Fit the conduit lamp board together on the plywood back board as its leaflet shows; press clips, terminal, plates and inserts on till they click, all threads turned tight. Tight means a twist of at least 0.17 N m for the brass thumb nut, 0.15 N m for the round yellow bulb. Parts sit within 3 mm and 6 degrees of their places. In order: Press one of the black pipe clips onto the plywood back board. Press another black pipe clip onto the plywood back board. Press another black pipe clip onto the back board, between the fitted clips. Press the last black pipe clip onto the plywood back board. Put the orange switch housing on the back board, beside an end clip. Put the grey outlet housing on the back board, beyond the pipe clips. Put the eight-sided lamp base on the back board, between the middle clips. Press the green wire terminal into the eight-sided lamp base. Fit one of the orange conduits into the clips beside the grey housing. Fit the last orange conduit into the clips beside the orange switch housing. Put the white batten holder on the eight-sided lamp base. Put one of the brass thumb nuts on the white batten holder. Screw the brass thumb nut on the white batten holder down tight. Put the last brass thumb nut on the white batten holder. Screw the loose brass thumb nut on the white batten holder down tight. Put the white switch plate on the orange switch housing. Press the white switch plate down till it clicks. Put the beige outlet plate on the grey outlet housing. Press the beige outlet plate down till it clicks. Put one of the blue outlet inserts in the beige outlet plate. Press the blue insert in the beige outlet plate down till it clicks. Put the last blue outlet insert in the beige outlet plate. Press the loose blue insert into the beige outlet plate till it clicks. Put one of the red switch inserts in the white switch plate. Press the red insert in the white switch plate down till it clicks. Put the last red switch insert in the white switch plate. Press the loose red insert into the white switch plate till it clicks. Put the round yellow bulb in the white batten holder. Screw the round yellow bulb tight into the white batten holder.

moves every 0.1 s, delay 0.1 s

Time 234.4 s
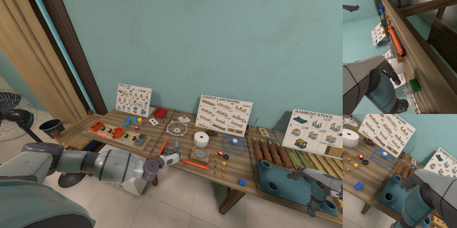C537 R639641300497600493534508594119t521486652i530630654m506630654e663550174 L502672378501534594400499502026t522474653i522409655m509446593e373602316

L500472500e494487503
L500478501e495489502
L500488501
L500496500
hold
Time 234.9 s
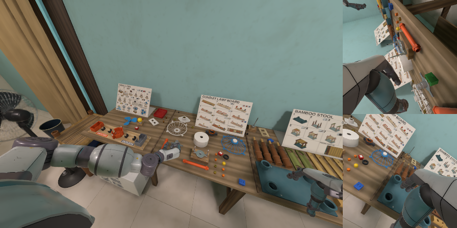C537 R639641300497600493534508594119t521486652i530630654m506630654e663550174 L502660378501534594400499502026t522474653i522409655m509446593e370596318

hold
hold
Lt500504501i500494501m499500505
Lt499516502i502485502m498494527
Lt500526501i506470501m498466552
Lt500530499i506473499m501438553
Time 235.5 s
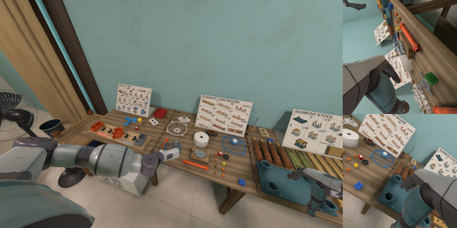C537 R639641300497600493534508594119t521486652i530630654m506630654e663550174 L502660378501534594400499502053t521489655i525392657m507439623e370596318

Lt500525497i508479497m502439532
Lt500514497i506490497m501456509
Lm501479500
Li502497499
L500500500499500500500t500497501i501499500m500502500
